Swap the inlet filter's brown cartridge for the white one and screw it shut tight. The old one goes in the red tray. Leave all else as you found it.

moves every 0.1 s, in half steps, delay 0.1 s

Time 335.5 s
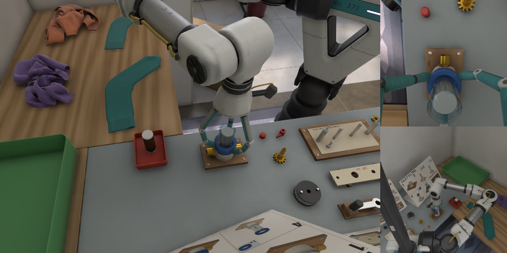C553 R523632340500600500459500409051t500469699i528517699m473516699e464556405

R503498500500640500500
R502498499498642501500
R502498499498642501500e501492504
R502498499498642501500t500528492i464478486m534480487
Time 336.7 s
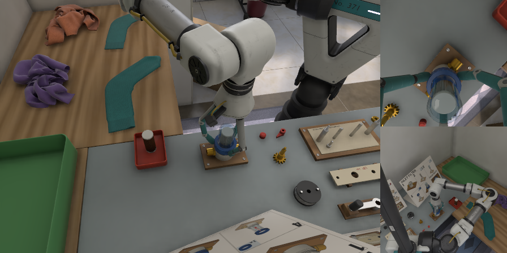C553 R523632339500600500476500597051t500469699i528516699m473515699e465552405

R501498502500642500500
R501498502498642501500
R501498502498642501500e499492508
R501498502500642500500
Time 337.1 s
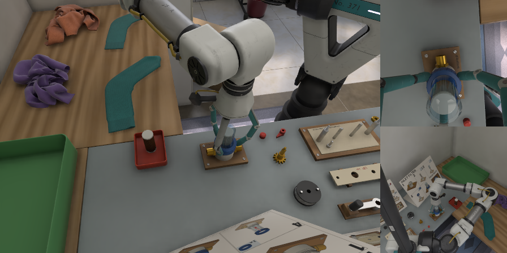C553 R523632339500600500556500583051t500469699i528517699m473515699e465551405

R501498502500640500500
R501498502500640500500e502488503
R502498503498642501500
R502496503500616500500t500515497i481488495m519489495
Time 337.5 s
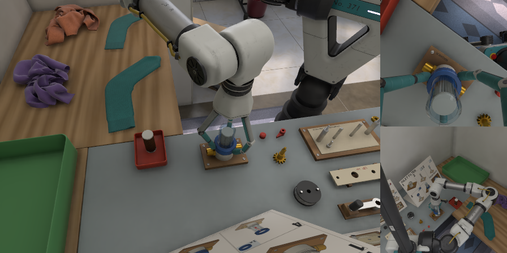C553 R523632339500600500599500516051t500469699i528517699m473516699e465549405

R502496503500570500500t500499500i500500501m500499500
R502496503501504502500i501500500m499500500
R504498502501440502500t500499500i501500500m499500500
R503498500501394502500t500498500i502500500m500501500e498508501
